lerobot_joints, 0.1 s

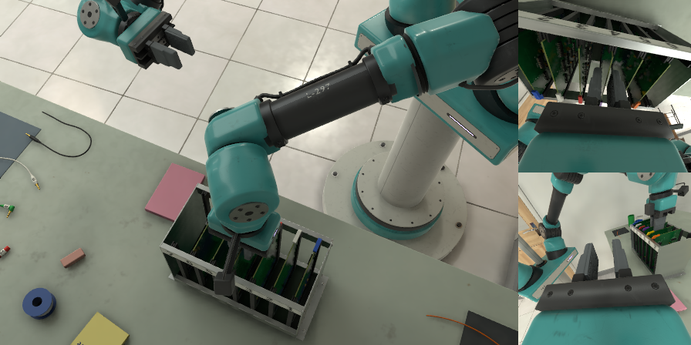R joints 14 48 84 -121 -104 51, 671 -200 284, -29 95 13, 95 30 -7, 26. L joints -15 54 65 -21 68 52, 771 122 182, 1 0 -100, 46 -89 0, 13. Camera 939 375 922, -31 -40 -86, -79 61 0
{"right_j1.pos": 14.1, "right_j2.pos": 48.4, "right_j3.pos": 83.9, "right_j4.pos": -120.6, "right_j5.pos": -104.1, "right_j6.pos": 50.7, "right_grip.pos": 27, "left_j1.pos": -15.4, "left_j2.pos": 54.1, "left_j3.pos": 64.6, "left_j4.pos": -21.2, "left_j5.pos": 67.9, "left_j6.pos": 52.1, "left_grip.pos": 13}

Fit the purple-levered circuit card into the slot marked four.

{"right_j1.pos": 14.1, "right_j2.pos": 48.4, "right_j3.pos": 83.9, "right_j4.pos": -120.6, "right_j5.pos": -104.1, "right_j6.pos": 50.7, "right_grip.pos": 27, "left_j1.pos": -15.5, "left_j2.pos": 53.9, "left_j3.pos": 64.4, "left_j4.pos": -21.2, "left_j5.pos": 68.2, "left_j6.pos": 52.0, "left_grip.pos": 14}
